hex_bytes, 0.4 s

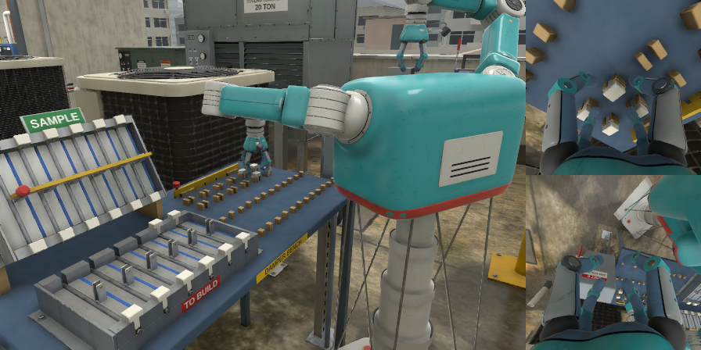R 467 92 1247, -1 100 0, -90 0 -43, 40, tips 0 -27 123, 26 0 123, 0 26 123, -26 0 123. L -30 443 1295, 0 100 1, -56 1 -83, 60, tips 0 37 123, 36 0 123, 0 -36 123, -36 0 123. Base. Camera 488, 0 34 94, 100 1 0

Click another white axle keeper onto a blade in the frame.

800800800800800800AE480080080080080080080080080080080080080380E8198008008008E08007CC8007CB80080080083480082E800801800800800
